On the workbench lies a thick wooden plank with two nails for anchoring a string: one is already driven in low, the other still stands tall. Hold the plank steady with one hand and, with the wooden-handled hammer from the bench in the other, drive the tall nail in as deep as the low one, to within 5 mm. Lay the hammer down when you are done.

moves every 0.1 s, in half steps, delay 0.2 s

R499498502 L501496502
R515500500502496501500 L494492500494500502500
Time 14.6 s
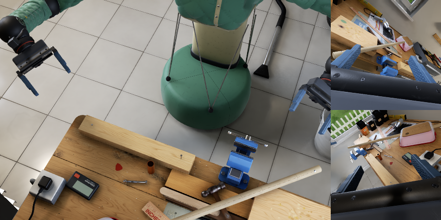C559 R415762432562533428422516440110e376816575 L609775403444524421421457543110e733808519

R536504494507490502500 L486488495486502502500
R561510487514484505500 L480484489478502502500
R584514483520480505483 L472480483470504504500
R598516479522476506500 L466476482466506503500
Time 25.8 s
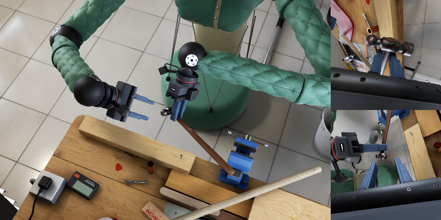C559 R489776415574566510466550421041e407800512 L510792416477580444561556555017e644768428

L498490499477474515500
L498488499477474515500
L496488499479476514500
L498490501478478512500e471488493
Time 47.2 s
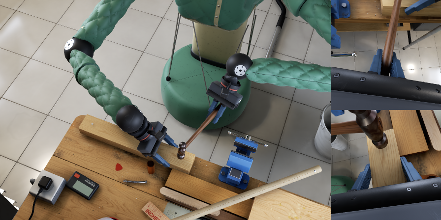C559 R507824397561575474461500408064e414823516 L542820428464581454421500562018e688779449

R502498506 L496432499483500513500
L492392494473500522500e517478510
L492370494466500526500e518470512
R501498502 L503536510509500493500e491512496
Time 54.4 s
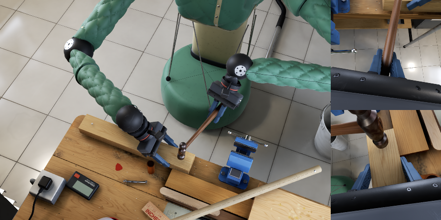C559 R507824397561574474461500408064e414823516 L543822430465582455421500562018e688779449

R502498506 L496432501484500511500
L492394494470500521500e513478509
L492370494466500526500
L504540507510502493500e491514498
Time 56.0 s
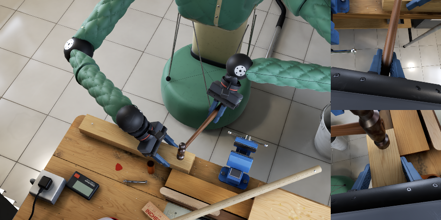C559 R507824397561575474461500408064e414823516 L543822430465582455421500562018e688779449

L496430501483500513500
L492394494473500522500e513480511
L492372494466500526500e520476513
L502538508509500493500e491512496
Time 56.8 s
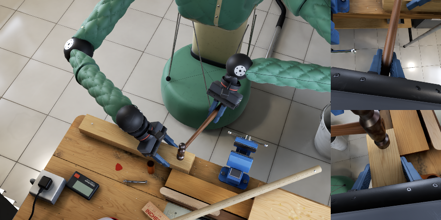C559 R507824397561575474461500408063e414823516 L543822430465582455421500562018e688779449

R502498506 L496442501486500510500
L496462499490500507500
L495464497490500507500
R498498501 L498474501491500507500
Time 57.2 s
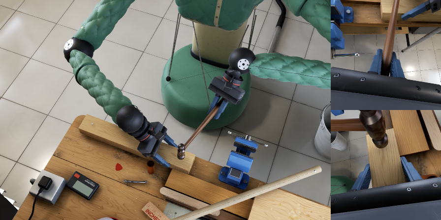C559 R507824397561574474461500408064e414823516 L542809429459575448421500562018e689778450

Le501494502
hold
hold
hold
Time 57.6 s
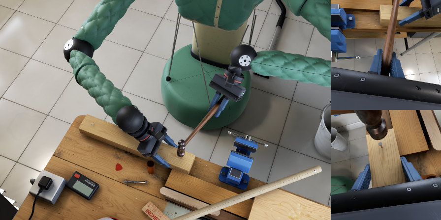C559 R507824397561574474461500408064e414823516 L542806429458572445421500561018e690776450

hold
L502508508498500501500
L503506512497500503500
L499432504480500516500
R501500504 L496382499469502523500
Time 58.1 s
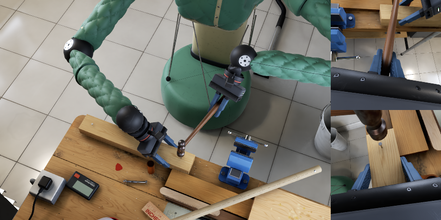C559 R507824397561575474461500408064e414822516 L542807429458573446421500561018e690776451

L503538510508502492500e491510496
L511716518553500458500e460546476
R498500499 L506634507534498474500
L498468499493500506500
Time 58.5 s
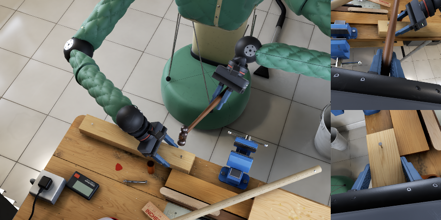C559 R507824398561574474461500408064e414823516 L543802430455568442422501562018e692776452

L496414499481500514500
L496432501483500513500
R501500502 L493394496473500522500e513480511
L492372494466500526500e520474513
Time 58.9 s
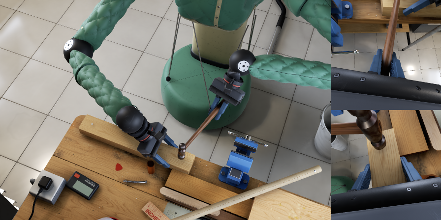C559 R507824397561574474461500408064e414823516 L543812430459575448421500562018e690778451

L502542508510500491500e490514494
L513712517553500458500e458552476
R498500501 L507642510536500473500
L496470499493500506500
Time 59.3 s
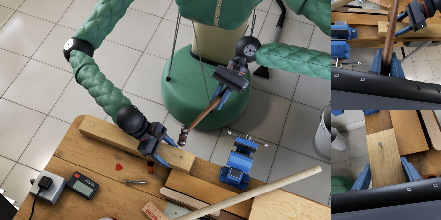C559 R507824397561574474461500408064e414823516 L543809431458573446421500562018e689779450

L496414499481500514500
R501498504 L496432501482500511500
L493394496472500520500e515478508
L492372494466500526500e516474512
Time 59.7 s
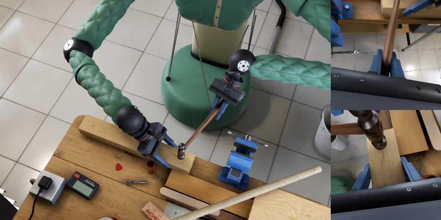C559 R507824397561574474461500408064e414823516 L543811430459575448421500562018e690778451

L502540508509500493500e491512496
L513712517553500460500e459552478
L507640510536500473500
R498498501 L496468499493500506500
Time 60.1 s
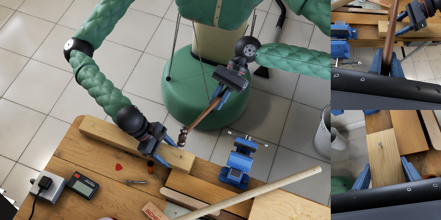C559 R507824397561574474461500408064e414823516 L543801430455567441421501562018e692776452

L496414499481500514500
R500498506 L496430501483500513500
L493394496472500520500e513478509
L492372494466500526500e516472512
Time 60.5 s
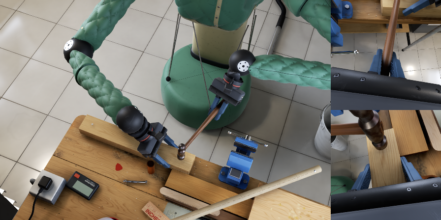C559 R507824397561574474461500408064e414823516 L543812430459575448421500562018e690778451

L502542508509500493500e491512496
L513712517553500458500e458554476
R498498499 L507638509534500474500
L496466501493500506500
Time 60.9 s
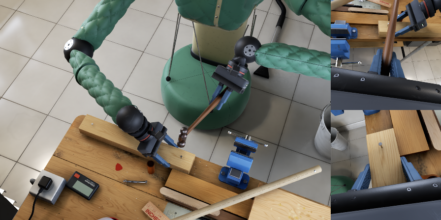C559 R507824398561574474461500408064e414823516 L543802430455567442421500562018e692776452

R502498506 L496414501483500513500
R502498506 L496432499482500511500
L492396494472500520500e515478508
R498498501 L492372494466500526500e522474513
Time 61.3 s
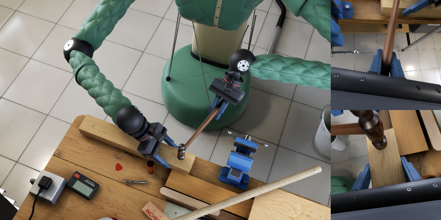C559 R507824397561574474461500408064e414823516 L543811431459575448421500562018e690778451

L503538510509502493500e491512498
L513712517553500458500e458550476
L507636509534500474500
R498498501 L496466501493500506500
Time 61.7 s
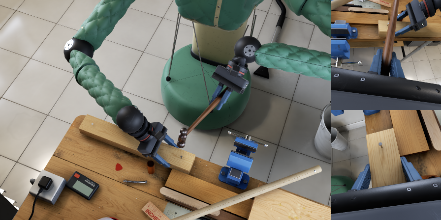C559 R507824397561574474461500408064e414823516 L543802430455568442422501562018e692776452

L496414499481500514500
R502498506 L496430501483500513500
L493396496473500522500e513480511
R499498502 L492374494466500526500
